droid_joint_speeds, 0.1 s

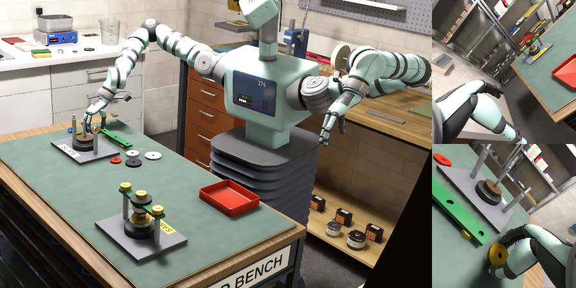R joints 29 108 -46 117 69 -38 67, 437 -454 24, 1 0 -100, 99 -13 1, 41, tips 12 11 105, 20 64 106, 6 66 106. L joints 71 126 -49 111 133 -74 33, 396 460 282, 0 0 -100, -100 0 0, 81, tips 13 10 103, 18 -89 104, 3 -90 105. Torso joints 240. Camera 1547 996 767, -72 -57 -40, -64 76 7

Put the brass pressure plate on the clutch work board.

[0.00, 0.00, 0.00, 0.00, 0.00, 0.00, 0.00, 0.43, -0.002, -0.012, 0.000, 0.001, 0.011, 0.000, 0.000, 0.010, 0.000, 0.00, 0.00, 0.00, 0.00, 0.00, 0.00, 0.00, 0.00, 0.000, 0.000, 0.000, 0.000, 0.000, 0.000, 0.000, 0.000, 0.000, 0.000]
